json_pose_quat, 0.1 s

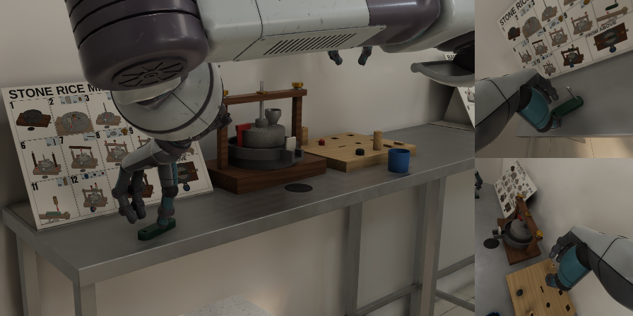R 687 -272 294, 1 0 -100, 76 64 1, 40, tips 21 28 153, 34 88 154, 10 88 155. L 551 438 43, 3 1 -100, -94 -34 -4, 40, tips 21 -28 153, 34 -88 155, 9 -89 154. Base. Camera -373 957 419, 76 -60 -25, -62 -78 0
{"right": {"position": [0.687, -0.272, 0.294], "rotation": [0.006, 0.421, 0.907, 0.003], "gripper": 0.040, "thumb": [0.021, 0.028, 0.153], "index": [0.034, 0.088, 0.154], "middle": [0.010, 0.088, 0.155]}, "left": {"position": [0.551, 0.438, 0.043], "rotation": [0.015, -0.819, 0.574, -0.011], "gripper": 0.040, "thumb": [0.021, -0.028, 0.153], "index": [0.034, -0.088, 0.155], "middle": [0.009, -0.089, 0.154]}, "base": [0.000, 0.000, 0.000]}

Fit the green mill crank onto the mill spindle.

{"right": {"thumb": [0.022, 0.027, 0.153]}, "left": {"position": [0.551, 0.438, 0.036], "rotation": [0.016, -0.818, 0.574, -0.011], "index": [0.034, -0.089, 0.155]}}
